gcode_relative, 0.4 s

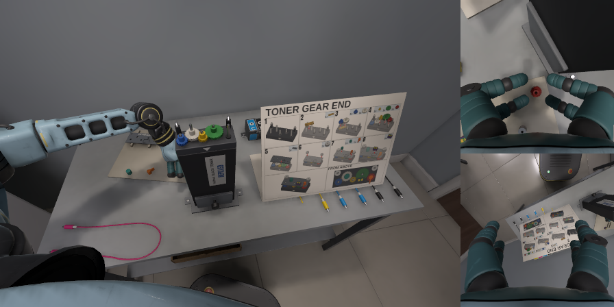R 362 -249 496, 0 0 -100, 0 100 0, 112, tips 19 -66 131, 19 66 131, -19 66 131, -19 -66 131. L 430 220 64, -5 -47 -88, -100 10 0, 23, tips 19 19 109, 19 -20 109, -19 -20 109, -19 20 109. Base. Camera 125 19 599, 59 15 -79, 25 -97 0

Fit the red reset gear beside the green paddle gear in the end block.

T2 G91 G1 X-0.4 Y-0.1 Z-4.2 A-0.1 B0.2 C-0.1 S23.1
